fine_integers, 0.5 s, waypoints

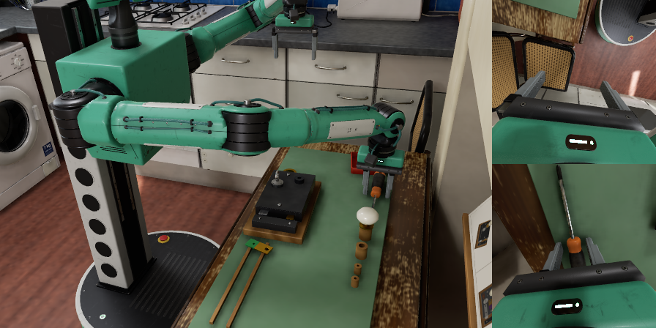R 732 40 774, 0 1 -100, -100 1 0, 46. L 418 368 1021, 0 0 -100, -100 -5 0, 110. Base. Camera 786 -1013 1469, -32 80 -51, 94 35 -5
73181,3971,77395,-22084,22260,127,4626,41809,36814,102139,-22801,21598,-91,11000,0,0,0

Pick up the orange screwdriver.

73182,4006,77408,-22080,22261,123,452,41809,36806,102142,-22803,21598,-89,11000,-6,-2,-3
